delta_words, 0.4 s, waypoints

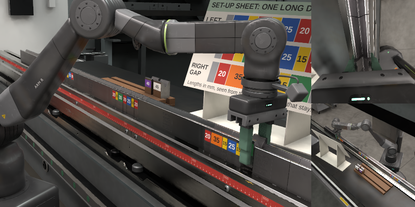R 198 285 714, 0 100 0, -83 0 -56, 36. Base. Camera 339, 1 25 97, 100 -3 0

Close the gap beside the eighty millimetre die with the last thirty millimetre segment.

R down 9 tipaway 0 close 36
